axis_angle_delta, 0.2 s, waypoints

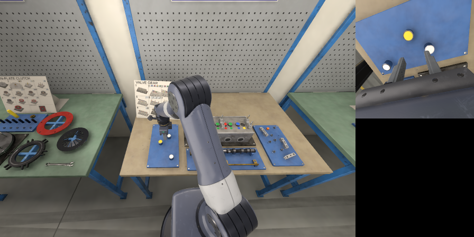R 491 234 96, -1 -1 -100, 100 1 -1, 45. Base. Head 0 48. Camera 20 155 778, 67 0 -74, 0 -100 0

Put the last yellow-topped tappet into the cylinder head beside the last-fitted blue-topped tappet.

position: -0.5 3.2 -2.0; rotation: 0.95 -0.29 0.08 0.4
base: 0.0 0.0 0.0
head: -0.1 -0.1
